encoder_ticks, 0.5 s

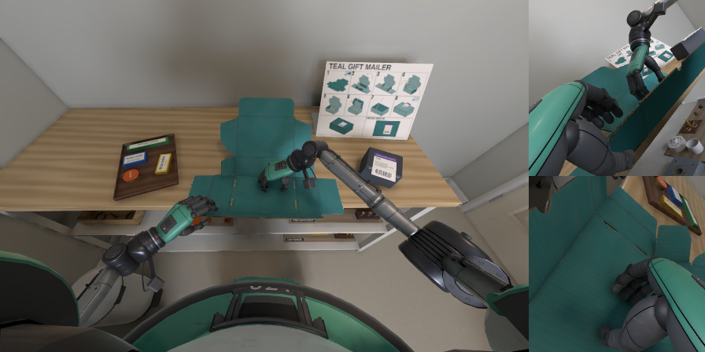R joints 36 23 -46 85 67 -70 -53, 448 -17 17, 1 0 -100, 3 100 0, 45, tips 14 17 124, 22 77 125, 4 77 125, -12 77 122, -27 80 109. L joints -41 26 9 117 123 -38 -105, 320 185 51, 52 -49 -70, -52 48 -71, 45, tips 15 -17 124, 22 -77 125, 4 -77 126, -12 -77 122, -28 -80 110. Torso joints 314. Base. Head 2 50. Camera 100 3 561, 60 3 -80, 4 -100 0
2457,2310,1521,3017,2811,1254,1442,45,14,17,124,22,77,125,4,77,125,-12,77,122,-27,80,109,1585,2348,2146,3385,3451,1620,852,45,15,-17,124,22,-77,125,4,-77,126,-12,-77,122,-28,-80,110,314,0,0,2048,2076,2617

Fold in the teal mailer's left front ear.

2446,2311,1520,3004,2815,1264,1428,50,18,12,125,21,78,126,4,76,125,-12,77,122,-27,79,109,1746,2398,2115,3292,3475,1534,901,45,15,-17,125,21,-77,125,4,-77,126,-12,-77,121,-28,-80,110,313,0,0,2048,2077,2617
